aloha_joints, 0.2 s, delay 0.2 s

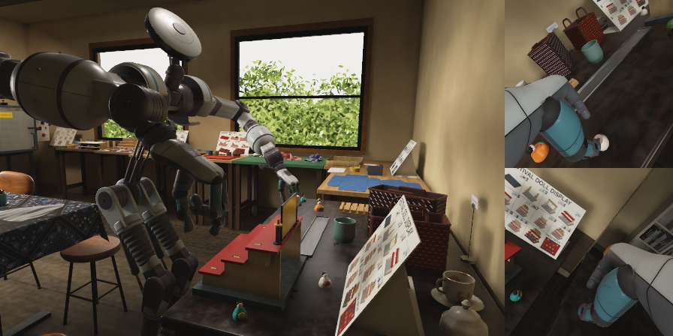R joints 83 97 -70 102 86 -42 9, 600 -660 291, 0 0 -100, 100 0 0, 19, tips 21 31 153, 22 86 155, 9 54 92. L joints 78 86 -92 121 34 -22 44, 524 392 75, 6 -3 -100, -91 41 -7, 27, tips 21 -25 153, 22 -91 154, 9 -55 93. Torso joints 468. Base. Camera 901 -1201 496, -34 93 -15, 94 34 1
[1.353, 1.506, -1.612, 2.111, 0.586, -0.385, 0.759, 0.23, 0.021, -0.025, 0.153, 0.022, -0.091, 0.154, 0.009, -0.055, 0.093, 1.452, 1.693, -1.213, 1.785, 1.507, -0.740, 0.149, 0.16, 0.021, 0.031, 0.153, 0.022, 0.086, 0.155, 0.009, 0.054, 0.092, 0.468, 0.000, 0.000, 0.000]

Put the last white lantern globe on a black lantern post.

[1.317, 1.531, -1.624, 2.091, 0.538, -0.329, 0.783, 0.23, 0.021, -0.024, 0.153, 0.021, -0.091, 0.154, 0.009, -0.054, 0.092, 1.452, 1.692, -1.213, 1.785, 1.506, -0.741, 0.150, 0.16, 0.021, 0.031, 0.153, 0.022, 0.085, 0.155, 0.009, 0.054, 0.092, 0.468, 0.000, 0.000, 0.000]
